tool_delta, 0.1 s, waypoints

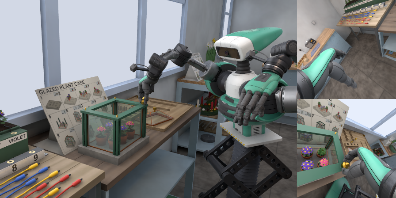R -5 339 1205, 0 100 0, -37 0 93, 18, tips 15 31 124, 24 64 125, 6 64 125, -10 43 56, -22 42 51. L 314 248 764, 0 100 -1, 81 0 58, 96, tips 15 12 123, 21 -106 124, 4 -106 125, -13 -107 122, -28 -104 102. Base. Camera 550, 1 26 96, 100 -5 0

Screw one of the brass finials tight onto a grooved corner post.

R499500497500500486502t500499500i500501500m500502500r500499500l501499501 L500500500500500500500 B500500500
